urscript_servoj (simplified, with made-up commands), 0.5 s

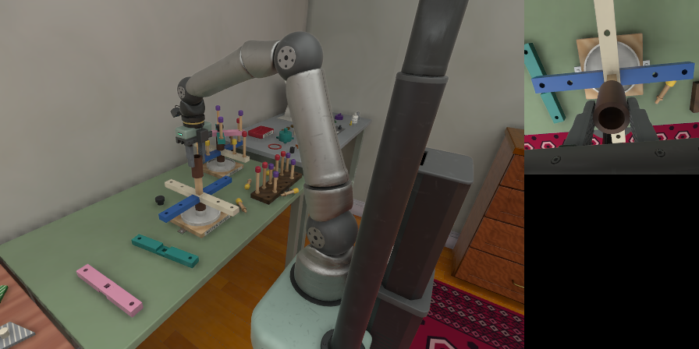R joints 18 17 14 98 -5 66 -2, 524 -54 232, 0 0 -100, 0 -100 0, 36. Torso joints 465. Base. Camera -98 526 618, 48 -75 -46, -83 -55 4
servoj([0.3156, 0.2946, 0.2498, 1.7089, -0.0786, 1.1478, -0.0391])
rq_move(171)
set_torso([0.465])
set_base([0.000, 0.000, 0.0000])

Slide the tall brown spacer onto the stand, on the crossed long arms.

servoj([0.3408, 0.3645, 0.2811, 1.8081, -0.1191, 0.9847, -0.0065])
rq_move(255)
